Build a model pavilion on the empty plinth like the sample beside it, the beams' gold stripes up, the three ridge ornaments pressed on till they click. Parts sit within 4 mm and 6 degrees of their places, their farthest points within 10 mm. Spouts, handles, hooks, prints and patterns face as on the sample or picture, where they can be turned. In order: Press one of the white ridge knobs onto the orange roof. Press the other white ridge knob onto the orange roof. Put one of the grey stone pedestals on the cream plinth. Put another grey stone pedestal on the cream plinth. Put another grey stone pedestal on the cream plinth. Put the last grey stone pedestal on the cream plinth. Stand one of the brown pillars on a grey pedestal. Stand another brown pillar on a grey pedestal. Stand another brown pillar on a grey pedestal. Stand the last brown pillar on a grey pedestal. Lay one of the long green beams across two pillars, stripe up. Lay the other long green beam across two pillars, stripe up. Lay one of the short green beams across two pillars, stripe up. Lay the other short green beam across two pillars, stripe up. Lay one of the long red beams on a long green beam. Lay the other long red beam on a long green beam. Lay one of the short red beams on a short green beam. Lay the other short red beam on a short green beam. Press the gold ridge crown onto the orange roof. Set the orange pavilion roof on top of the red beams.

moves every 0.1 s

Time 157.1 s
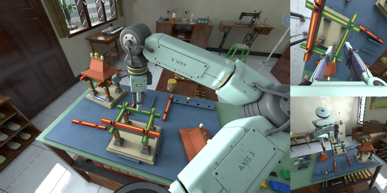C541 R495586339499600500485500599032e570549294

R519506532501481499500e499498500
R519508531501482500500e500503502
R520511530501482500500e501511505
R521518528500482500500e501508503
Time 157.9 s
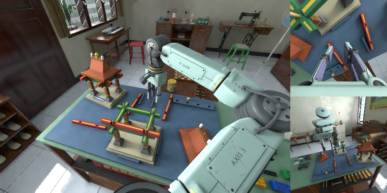C541 R514601364500600499435501576032e571557297

R528530525501481500500
R529529524501480500500
R529529523501480500500
R528529521501482500500
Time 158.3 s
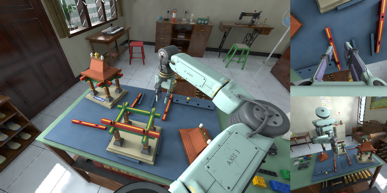C541 R526613375499600499416500555032e572566298

R528528520501482499500
R523526516501485499500
R514524509500491500500
R506518504500496500500
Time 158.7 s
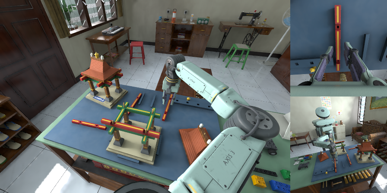C541 R536625381499600499407500536032e572572299

R502509501
R500502500
hold
hold
hold
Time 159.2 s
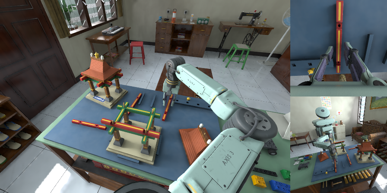C541 R537627382500600500406500535032e573573299

R501506501
R501513502
R501516501500499500500
R500513500
